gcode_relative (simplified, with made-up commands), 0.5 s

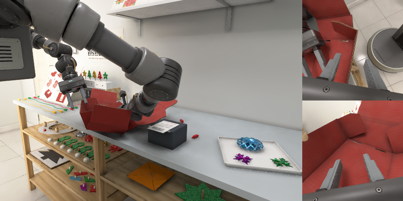R 529 -25 860, 12 95 -28, 99 -12 0, 46. L 410 20 933, -18 -57 -80, -72 64 -29, 50. Base. Camera -158 -708 1149, 83 51 -22, 53 -85 1

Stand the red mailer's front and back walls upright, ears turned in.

T2 G91 G1 X8.5 Y-7.8 Z-41.5 A0.5 B0.5 C0.0 S50.3
